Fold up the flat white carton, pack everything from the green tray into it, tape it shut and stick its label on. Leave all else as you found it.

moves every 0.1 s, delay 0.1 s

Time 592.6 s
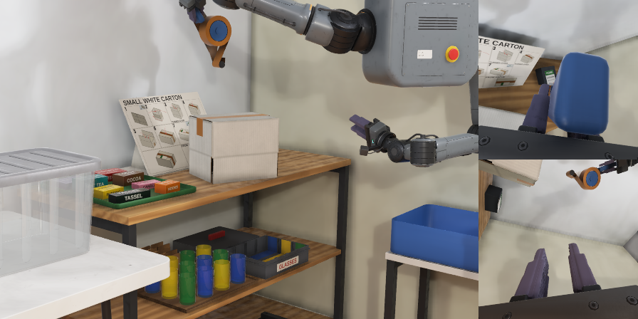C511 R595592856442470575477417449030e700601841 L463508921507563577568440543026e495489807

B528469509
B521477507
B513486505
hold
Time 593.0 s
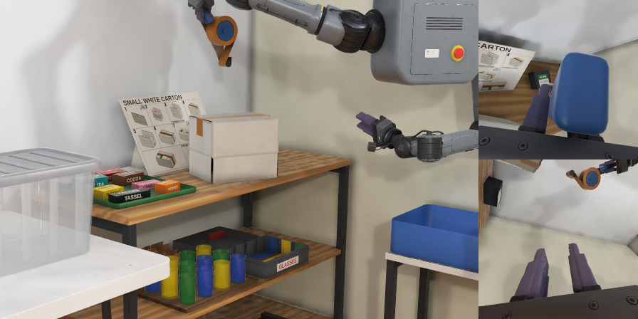C511 R602591870440470574479417448030e706601856 L468508932505563578567440544026e501489817

hold
hold
hold
hold
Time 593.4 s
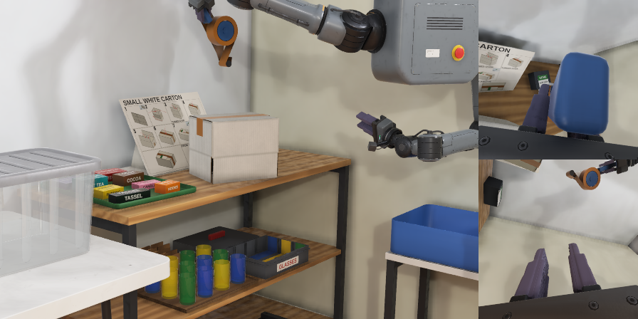C511 R601592870439470574479417449030e706601856 L467508932505563577567440545026e501489817

hold
L502502501501498498500
L516519508505490491500e491525484
L531536513509482483500e487541473
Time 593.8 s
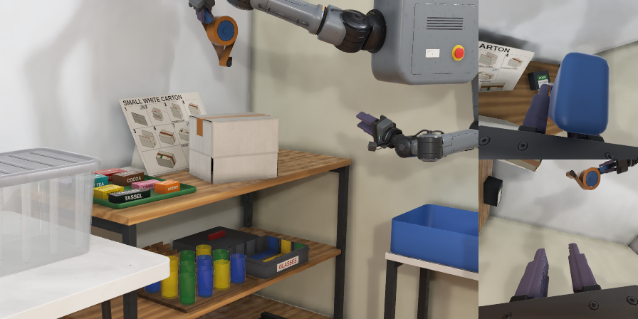C511 R601591870439470574479417449030e706601856 L468509933503562579564438546026e499493814

L539543514511478479500
L540541514512478479500
L540542515511478479500
L539543515511478478500
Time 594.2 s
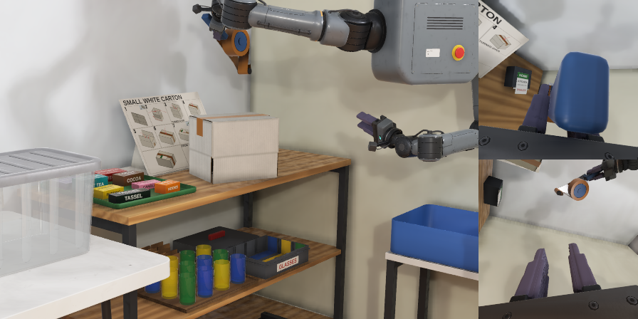C511 R601592870440470574479417449030e706601856 L485529939491549587525417549026e496508805

L539544515511478478500
L539544514511478479500
L539544514511478480500e500511530
L539545513511478479500e502512539
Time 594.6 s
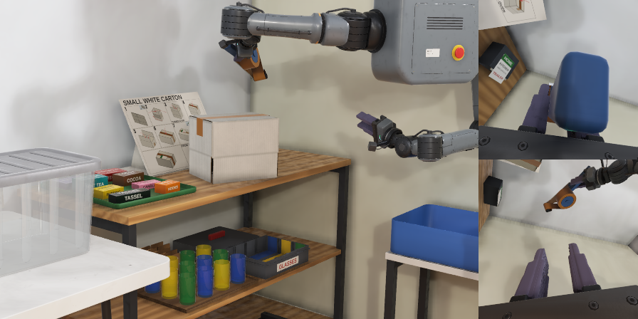C511 R601592870440470574479417449030e706601856 L502548946473540588481408536026e496514814

Re500500500 L538544513511478479500e506517546
L538544513511478480500
L538544513512477480500
L538547512511478480500
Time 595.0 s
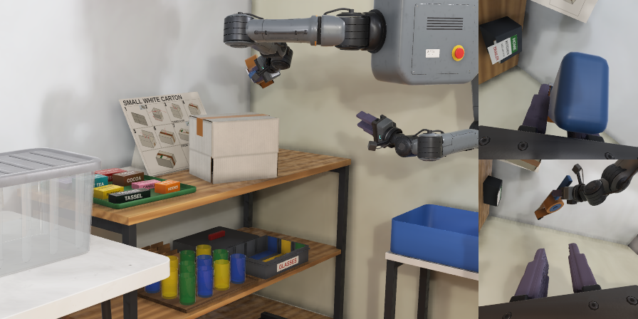C511 R601591870440470574479417449030e706601856 L519568952455537581446416508026e501525837

L538545513511478480500
L538545513511478480500
L540545512512478480500
L540544512512478481500
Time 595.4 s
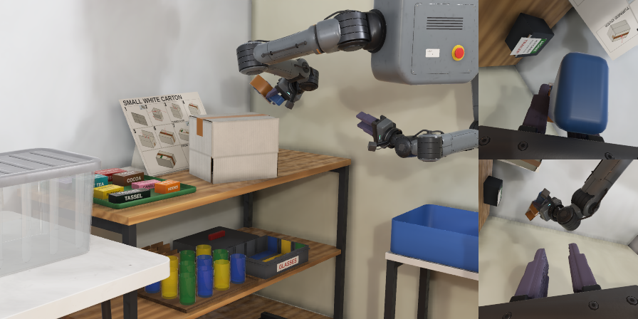C511 R601592870440470574479417449030e706601856 L535590957440542568426439472026e516549854

L539545512511478481500
L539546512511478481500
L540545512512478482500
L541545512512479482500
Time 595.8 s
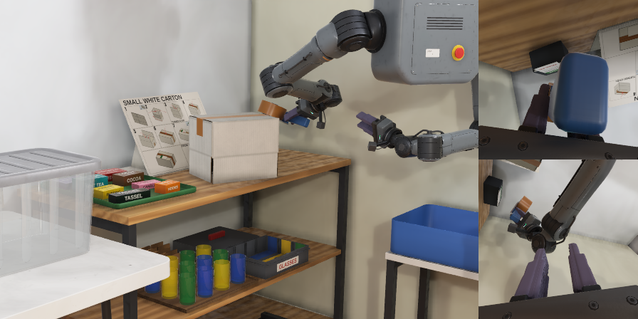C511 R601592870440470574479417449030e706601856 L553611962432552551429470437026e539565866

L540545513511479482500
L537544512510480483500
L525539508508487489500
L510532504504495496500
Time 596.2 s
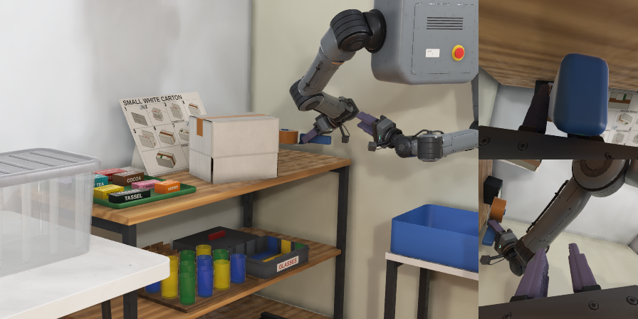C511 R602592870440470574479417449030e706601856 L570631967434565538449498414026e564573871

L500527502
L498524502500501502524
L500514501
hold
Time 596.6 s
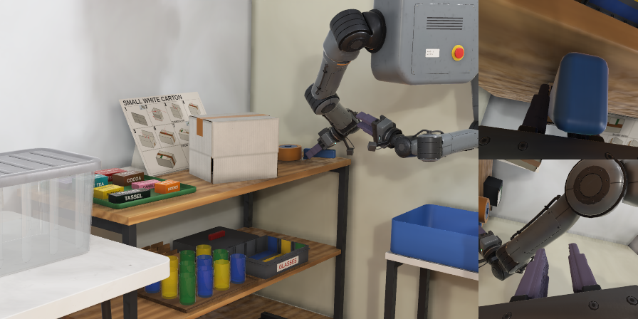C511 R601591870440470574479417449030e706601856 L571643968434565538451501413027e571574872

L500500500
hold
hold
hold
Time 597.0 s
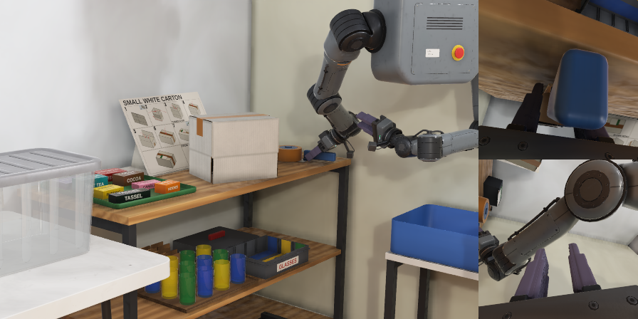C511 R601592870439470574479417449030e706601856 L571644968433564538451500413051e571574872

hold
L502497499500500500520
L513478493
L526458486499500498500
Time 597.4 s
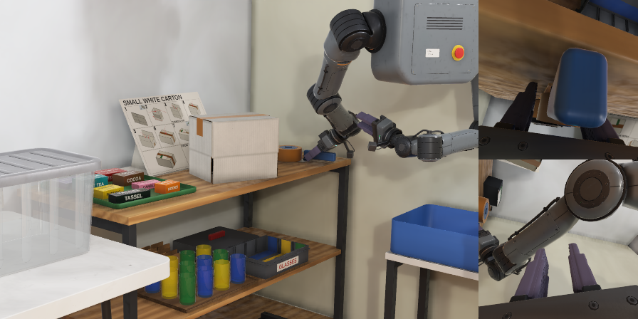C511 R601592871439470574479417449030e706601856 L572642967433564538451500413070e568574872

L535453480495500491500
L536456481492502486470
L519458500498515490500
L498460520507529496500
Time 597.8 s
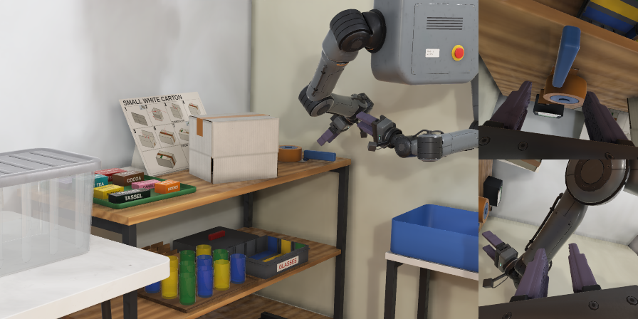C511 R602592871439470574479417449030e706601856 L587622961445575536446502416070e561576867

L488460528511535498500e459503478
R502501497500500500510 L490459529512537498500e467506476
R519507485e523495478 L494459529512537498500e478508477
R537513472e543487457 L494459528512537498500e486506483
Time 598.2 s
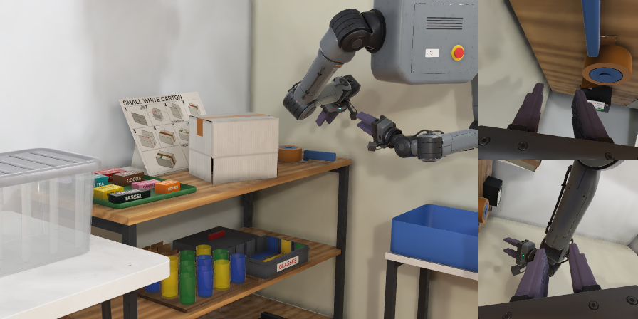C511 R603592869439469573479417448030e710601852 L583604973476568569412514455040e547579858

R546516464e548479450 L494460525512537497500e488498493
R545515464e544473450 L494460524512536497500e485488504
R543515466e539468450 L492458524512536498500
R540515468e531466454 L493461521511535498500
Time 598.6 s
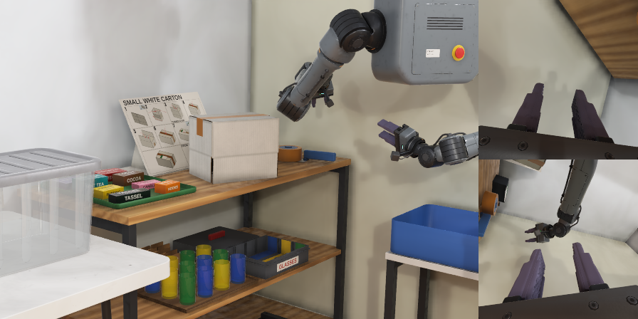C511 R622599854439470574479417449040e730589830 L580586984521554582403520511040e541573859

R525509480e516478472 L497476512507522498500
L499491504
hold
hold
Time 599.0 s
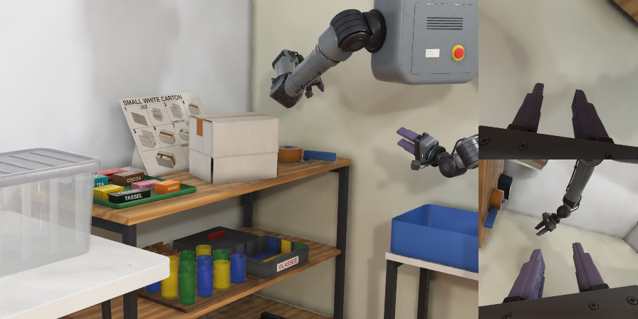C511 R631602847439470573479417448040e734583823 L579578988543546578410520538040e538567863

hold
R500500500
hold
L500501499
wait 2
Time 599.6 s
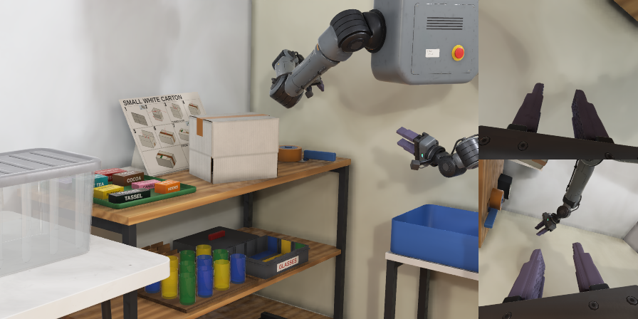C511 R631602847439470574479417448040e734583823 L579578988543546578410520538040e538568863

hold
B500503502
B501511507
B503523514
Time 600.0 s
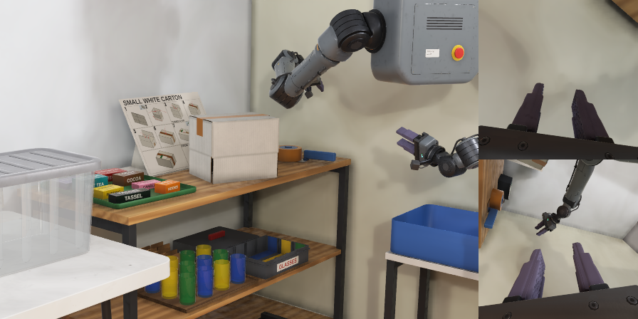C511 R630602847439470573479417448040e733583823 L576578987542546578409520537040e536568861

B505535522
B506545529
B507553534
L499500499 B507558537
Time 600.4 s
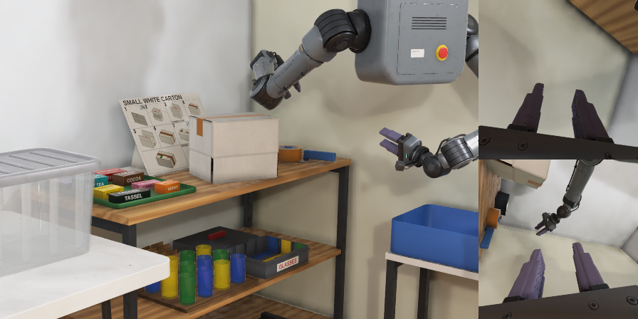C511 R609602840433470567484417447040e714583826 L544578975535546581406520529040e515568847

B507561539
B507563540
B507561539
B507557536
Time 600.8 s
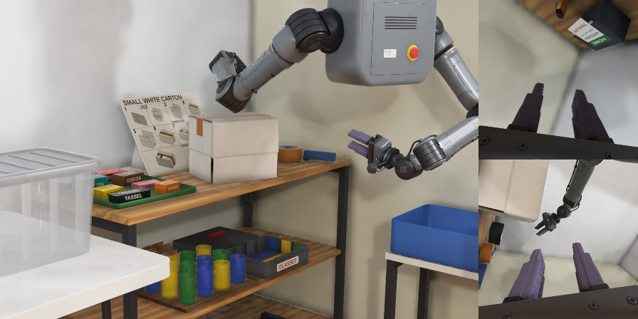C511 R581602827425470559491417445040e687583826 L499578953525547585404520517040e487568823

B506550532
B505542527
B504533521
B503521514
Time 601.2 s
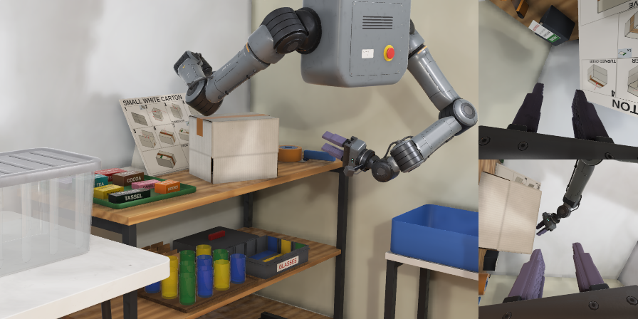C511 R562602816420470552495417445040e668583824 L470578934518547587402520509040e469568804

B501509507
hold
hold
hold
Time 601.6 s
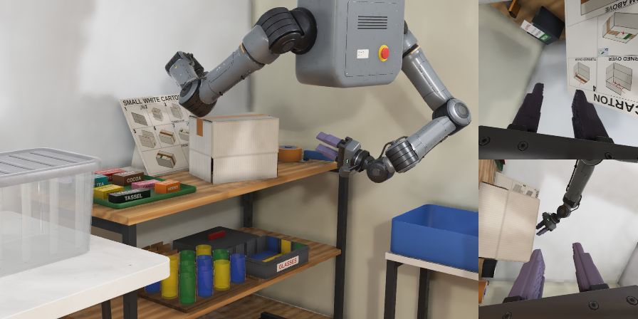C511 R560602815420470551496417444040e666583824 L467578932517546587402520508040e467568801

hold
hold
hold
R497498527506495497500 L479501481501503500500
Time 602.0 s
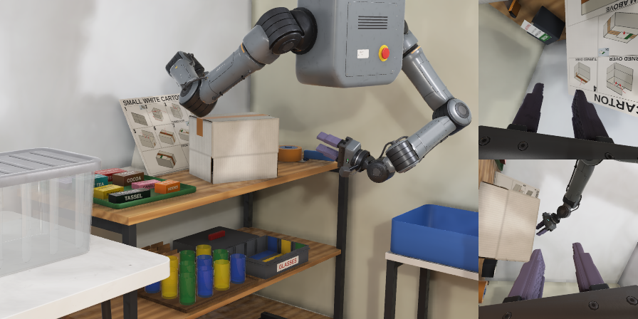C511 R560602815420470551496417445040e666583824 L467578932516546587402520508040e467568801

R494496554512490494500 L458501461502507500500
R493495566514488493500 L450500456503508500500
R494496564514488492500 L451501455503508500500
R495497562514489492500 L452503453502508500500
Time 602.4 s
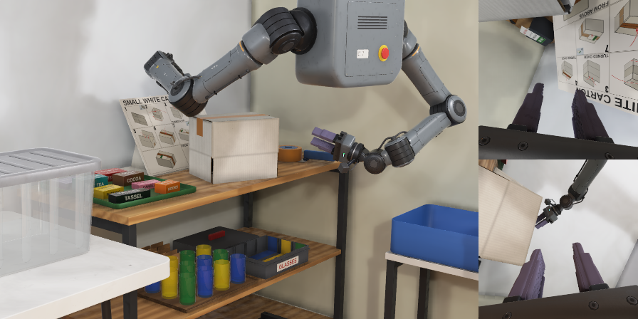C511 R557600840410471531498430429040e672580859 L448578914526543586404519519040e458565788

R495496563514489493500 L451502454502508501500
R494496562514488493500 L451501455503508501500
R495497562514489493500 L453501456503508500500
R495499556513490493500 L459502460502508500500
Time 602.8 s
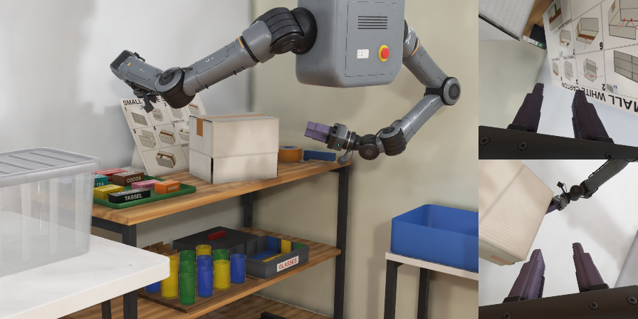C511 R555599868403477509505447416040e675563886 L426579894536540584407517531040e450556780

R495499549511491494500 L464502465502508500500e483458504
R495500542510492494500 L472505470502507500500e486458509
R494502531509493495500 L485508477502507500500e494467517
R494505523508494496500 L499512484502509500500e500475522
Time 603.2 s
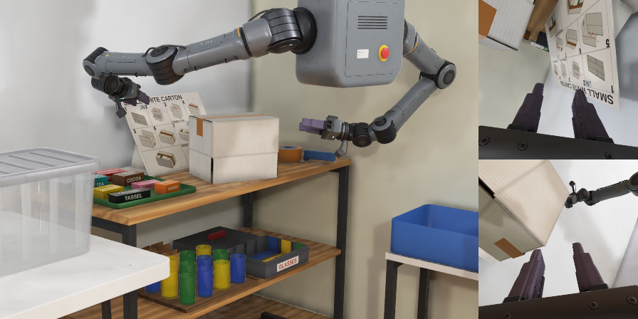C511 R552599886401485493513460409040e674552897 L414581880545537581411516542040e445539784

R494505521507494496500 L503513487503509501500e502483521
R494504521507494496500 L502513487503508501500e502491514
R494504521507494496500 L504514487502509501500e500496505
R487512529512490493500 L521522490503513501500
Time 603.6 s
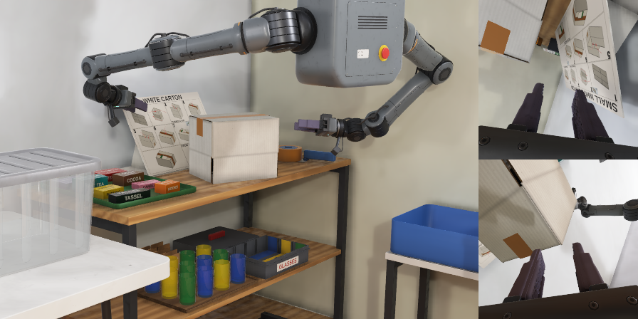C511 R549601896402492482519469407040e672549901 L415587874555534576417512555040e445534790

R477521541520484489500 L543533497505518500500
R473525547524481487500e465503527 L554538503506519500500
R473526546523481487500 L553535504506518501500
R478520534518484490500 L551535502506518501500
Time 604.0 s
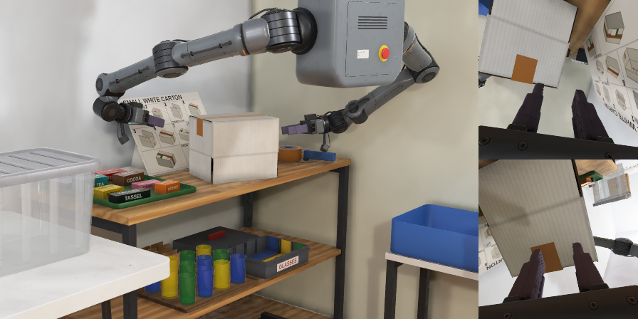C511 R538612915411518459541495409040e657550912 L436602874574529561435506576040e448541793

R489509516509492494500 L552536502506518501500
L546532502505515500500
L524517500502508500500
L504503500
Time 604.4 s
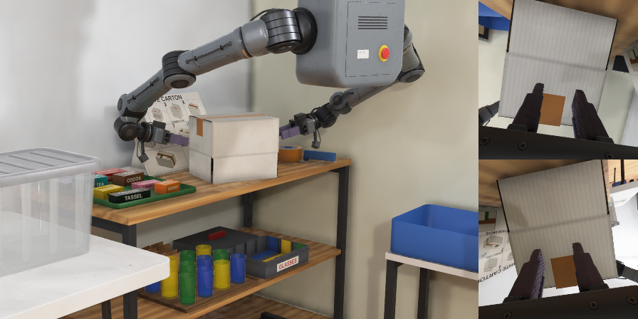C511 R536614919415526454547500412040e652550915 L455614875585525545453500588040e453547800

L497498500
hold
R493500495 L509501504
R476500486 L523500512
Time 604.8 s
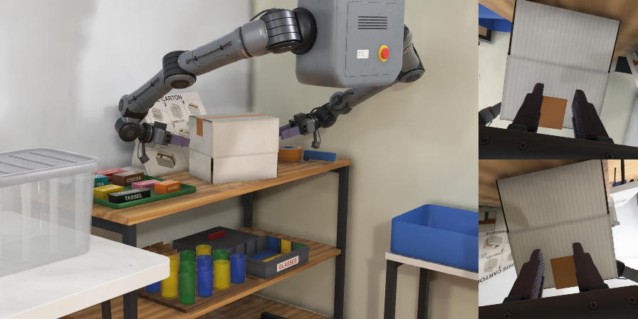C511 R535614918415526455547500412040e651550915 L455614876585526546453500588040e453547799

R468500482 L529499515
R475500486 L523499511
R487500492 L514500507
R495500497 L506500503
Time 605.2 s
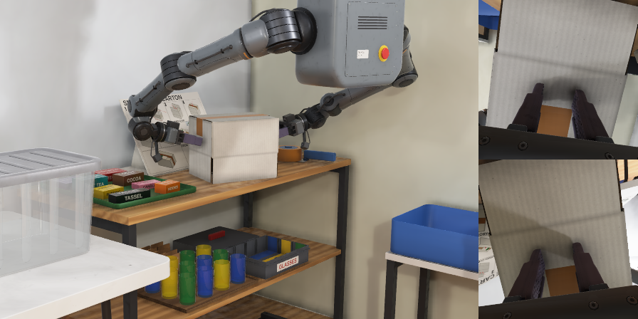C511 R524614913415526455547500412040e646554915 L464614880585526546452500588041e452548797

R496496497 L505497503
R496490497 L505490503
R496483497506499504500 L506485502506499502500
R495480498517497511500 L508482500518498509500
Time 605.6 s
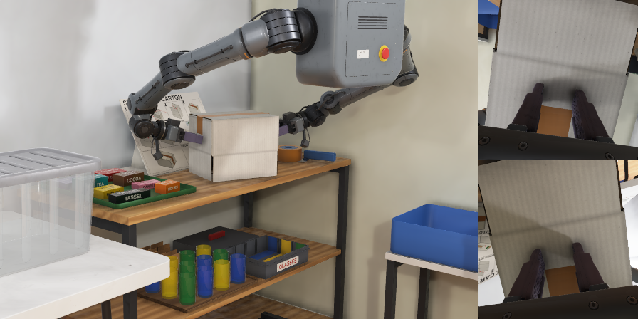C511 R525610913414526455547504412040e647553915 L465610880584526547452496588041e450548793

R495482498525495517500 L509483497527497513500
R495485498528495520500 L508484497531497515500
R495489498528494521500 L509488498532498515500
R495494499527493522500 L509493498532499515500
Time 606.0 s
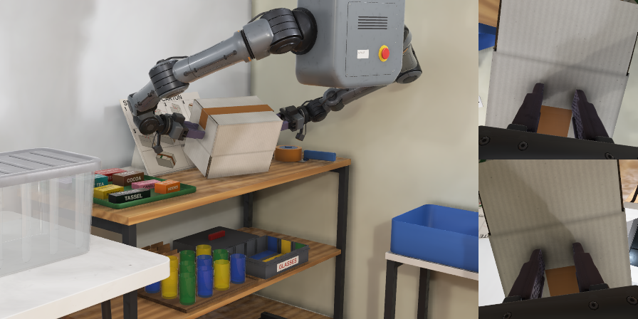C511 R524604914411519458546550427040e650551915 L466604878577520561455450574041e447553771

R495498499527492523500 L509499498532500515500
R495503498526491523500 L509503497532501515500
R495505499526490523500 L510505497531502515500
R495506499526489523500 L510506498531503516500
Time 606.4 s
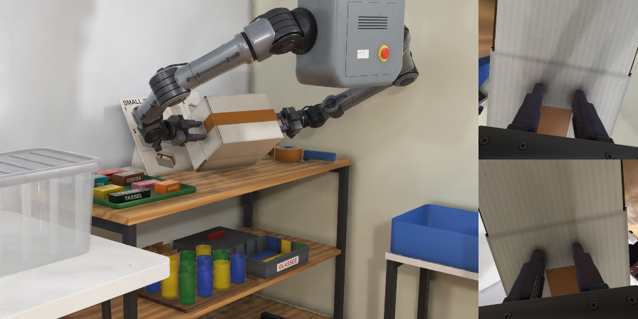C511 R523605915413506452529587459040e644554916 L469605876574507567471413541041e449558764

R495506499526488523500 L509506498530504518500
R495506499526487522500 L509506498528505519500
R495506499527486522500 L509506498528505520500
R495506500528487521500 L509506498527505522500
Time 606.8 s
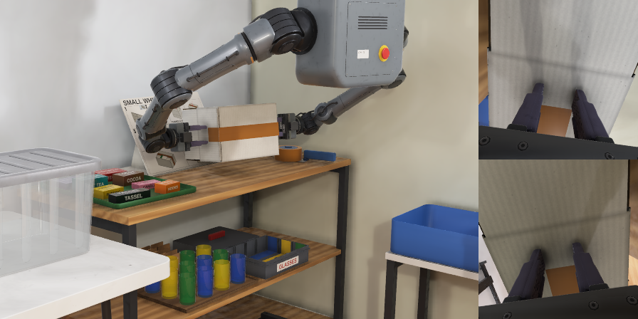C511 R523608916423500437500600500040e632556919 L471608874578500563501400500041e450558767

R496506499528487521500 L508506497526505523500
R496506498528487521500 L508506496524505524500
R496506499528488520500 L509506496523504525500
R496506499528489520500 L509506497522503526500
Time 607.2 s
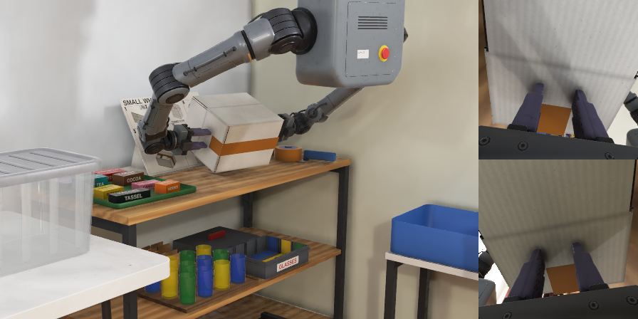C511 R522611917434506425466586537040e620551922 L473611871580507560535414464041e447554767

R496508499529489520500 L509508497522502527500
R495512498529491520500 L509512497521501528500
R495515498528492521500 L509516497521500528500
R496517497526493522500 L510517498521499527500
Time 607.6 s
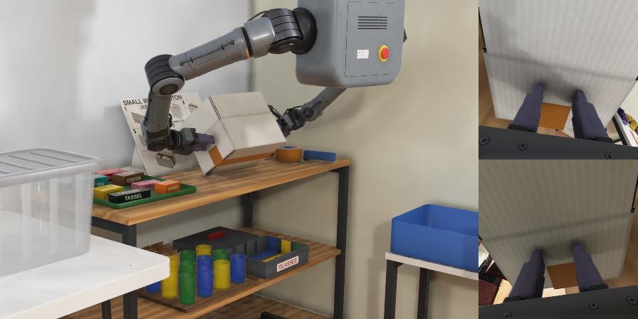C511 R522616918441519422437550560040e612547924 L475616869575520563563451441040e445548764

R495519497525494523500 L510518498521498527500
R495521497525495524500 L509520498521497527500
R495521496520496521500 L508520499517497522500
R496518496510498511500 L507517501509499511500
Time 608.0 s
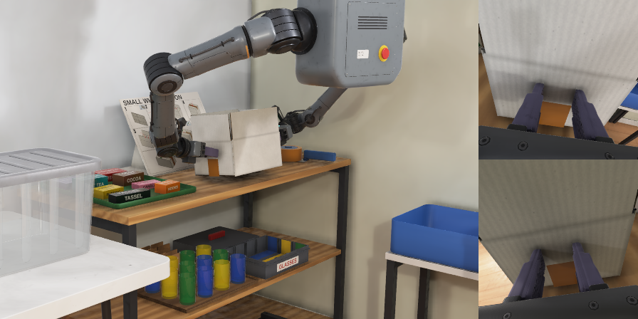C511 R521624919439526426424504564040e608550923 L477625867563526573577496436040e445548760

R497512496 L505511503503500503500
R497505496 L504505505
R500501500 L500500500
R507498508 L493497491
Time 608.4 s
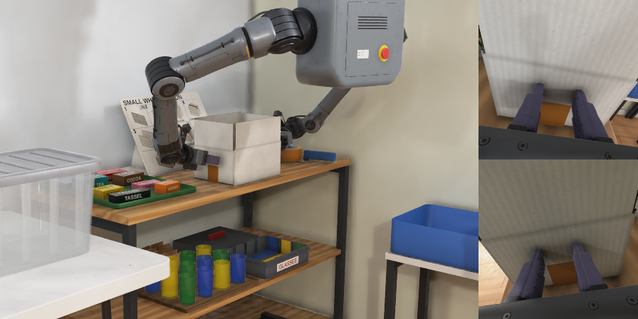C511 R521627919438526426423500564040e607553921 L477627866562526574577500436040e446550761

R511498513 L489498486
R508499509 L493500491
hold
hold
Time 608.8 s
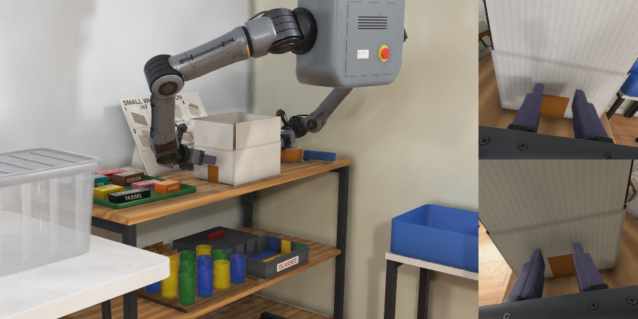C511 R524627923438526426423500564040e609553921 L474627863562526574577500436040e445549758

hold
R515479499 L491476491492498504500
R529459497499502501500 L482454481484495508500
R536457489497507503500 L477449471480494511500
R539467475494512504500e563468501 L478458460477494512500
